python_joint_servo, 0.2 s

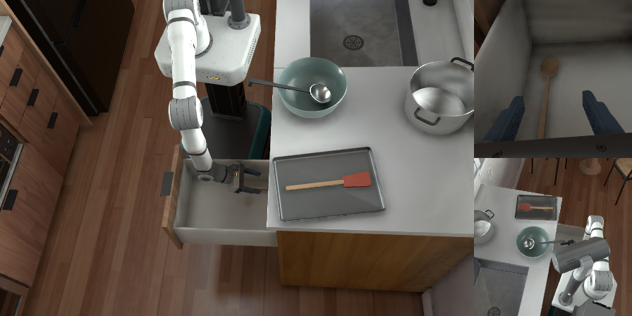R joints -19 92 93 98 57 -7, 393 311 120, -21 81 -55, 97 25 0, 69. Torso joints 570. Camera 1114 599 1696, -45 -22 -87, -26 96 -11
arm.servo_j([-0.331, 1.609, 1.628, 1.714, 0.997, -0.117])
arm.gripper.move(0.069)
torso.move(0.570)

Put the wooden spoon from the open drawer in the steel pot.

arm.servo_j([-0.327, 1.742, 1.486, 1.712, 1.015, -0.108])
